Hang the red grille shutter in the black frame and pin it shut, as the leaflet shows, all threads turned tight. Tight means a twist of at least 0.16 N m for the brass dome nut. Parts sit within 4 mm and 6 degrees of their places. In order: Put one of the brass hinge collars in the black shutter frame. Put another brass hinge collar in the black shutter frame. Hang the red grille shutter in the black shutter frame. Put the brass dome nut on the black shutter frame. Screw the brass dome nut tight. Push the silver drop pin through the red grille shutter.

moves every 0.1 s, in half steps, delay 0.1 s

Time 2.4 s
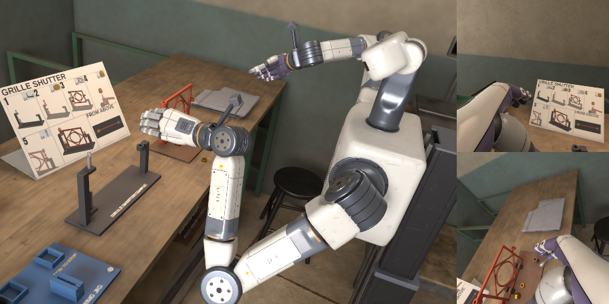C531 R537616578414551507524528593096t515488623i521606624m504606625r487607622l472604602e645585588 L476625475468558574590542506096t515512623i521394624m504394625r487393622l472396602e521682403

hold
R500496500 L500496500
R500486500e500486500 L500486500e500486500
R500472500e500472500 L500472500e502472499
R500458500e500458500 L500458500e500460500
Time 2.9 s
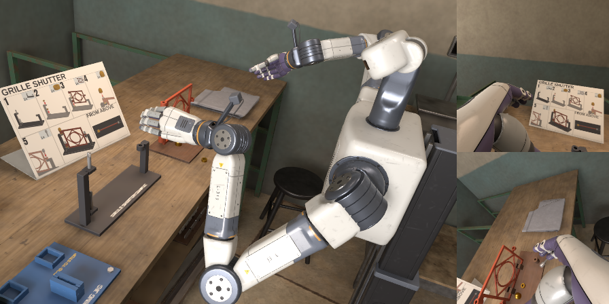C531 R537613578414551507524528593096t515488623i521606624m504606625r487607622l472604602e645582588 L476622476468558575590542506096t515512623i521394624m504394625r487393622l472396602e521679403

R502450499e501454497 L502450499e495452504
R500444500e501452497 L500444500e491448506
R500452500e502454499 L500452500e496452501
R500456500e500456500 L500456500e500456500
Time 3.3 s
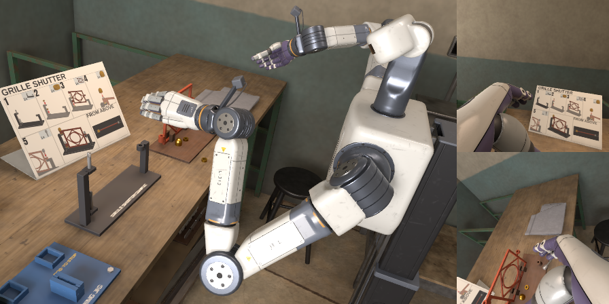C531 R538602578414551507524528593096t515488623i521606624m504606625r487607622l472604602e645572588 L476611475468558575590542506096t515512623i521394624m504394625r487393622l472396602e519669404

R500458500e500456500 L500458500e502458499
R500456500e500456500 L500456500e502456499
R500456500e500456500 L500456500e500454500
R500456500e500456500 L500456500e500456500
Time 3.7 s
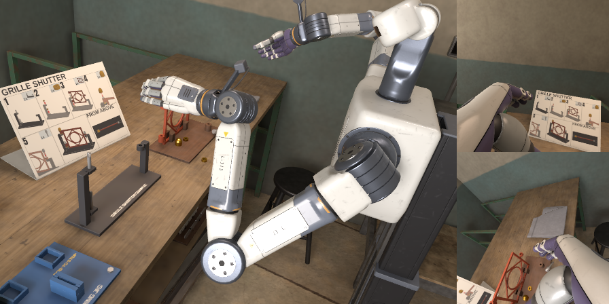C531 R538593578414551507524528593096t515488623i521606624m504606625r487607622l472604602e645563588 L476602475468558574590542506096t515512623i521394624m504394625r487393622l472396602e520659404

R500458500e500456500 L500456500e500456500
R500458500e500456500 L500456500e500456500
R500458500e500456500 L500458500e502458499
R500460500e498458501 L500460500e503460497
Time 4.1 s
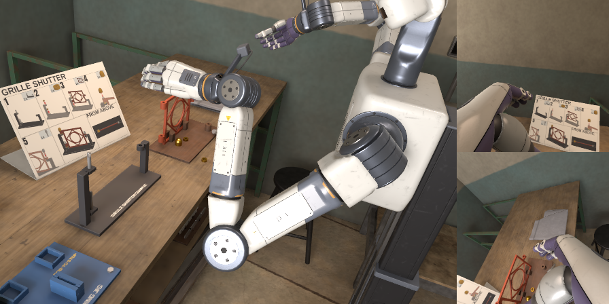C531 R537583578414551507524528593096t515488623i521606624m504606625r487607622l472604602e645554588 L476592475468558574590542506096t515512623i521394624m504394625r487393622l472396602e520650404

R500468500e497462503 L500470500e510466494
R500482500e497476503 L500484500e509480494
hold
hold
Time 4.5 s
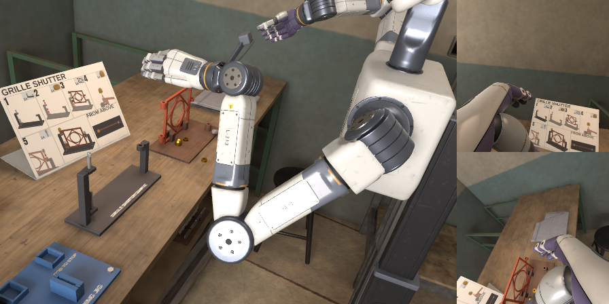C531 R538580578414551507524528593096t515488623i521606624m504606625r487607622l472604602e645549588 L476589475468558574590542506096t515512623i521394624m504394625r487393622l472396602e521646403

hold
hold
L500498500
B500500501
B500500506
